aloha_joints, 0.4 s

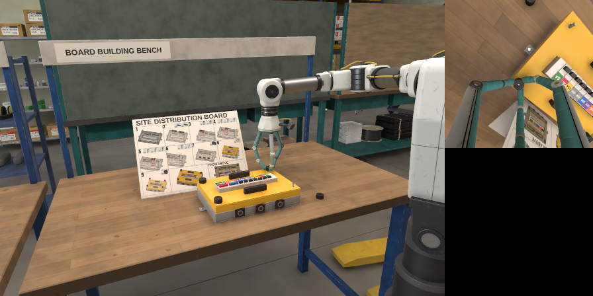R joints 86 47 -90 91 -94 86 153, 545 -191 74, 0 0 -100, 31 95 0, 18, tips 0 -17 199, 16 4 199, -9 10 199. Torso joints 382. Base. Camera -21 723 497, 63 -72 -30, -76 -65 -3
[1.499, 0.815, -1.570, 1.592, -1.642, 1.505, 2.667, 0.11, 0.000, -0.017, 0.199, 0.016, 0.004, 0.199, -0.009, 0.010, 0.199, 0.382, 0.000, 0.000, 0.000]

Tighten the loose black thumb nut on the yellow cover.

[1.497, 0.818, -1.563, 1.598, -1.642, 1.512, 2.826, 0.11, 0.000, 0.008, 0.189, -0.017, -0.006, 0.185, 0.009, -0.021, 0.185, 0.382, 0.000, 0.000, 0.000]
